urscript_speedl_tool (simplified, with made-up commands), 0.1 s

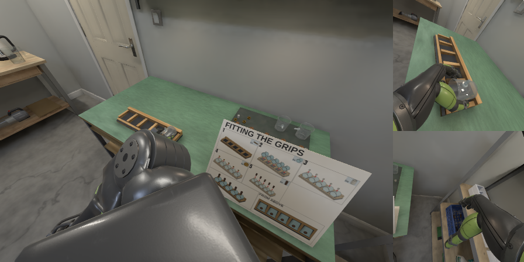R 521 110 -58, 0 100 0, 91 0 41, 96, tips 15 -12 123, 21 106 124, 4 106 125, -13 107 122, -28 104 102. L -160 552 509, 52 45 73, 84 -9 -54, 62, tips 15 -8 124, 24 -84 125, 6 -86 126, -10 -41 62, -22 -40 55. Base. Head 66 46. Camera 615, 0 72 69, 100 0 0

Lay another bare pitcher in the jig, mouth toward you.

right: speedl(in_tool([0.000, 0.000, 0.000, 0.00, 0.00, 0.00]), a=5)
right: rq_move(0)
right: set_thumb([0.000, 0.000, 0.000])
right: set_index([0.000, 0.000, 0.000])
right: set_middle([0.000, 0.000, 0.000])
right: set_ring([0.000, 0.000, 0.000])
right: set_little([0.000, 0.000, 0.000])
left: speedl(in_tool([0.000, 0.000, 0.000, 0.00, 0.00, 0.00]), a=5)
left: rq_move(96)
left: set_thumb([0.000, 0.000, 0.000])
left: set_index([0.000, 0.000, 0.000])
left: set_middle([0.000, 0.000, 0.000])
left: set_ring([0.001, -0.001, 0.010])
left: set_little([0.001, 0.002, 0.012])
set_base([0.000, 0.000, 0.00])
set_head([0.00, 0.00])
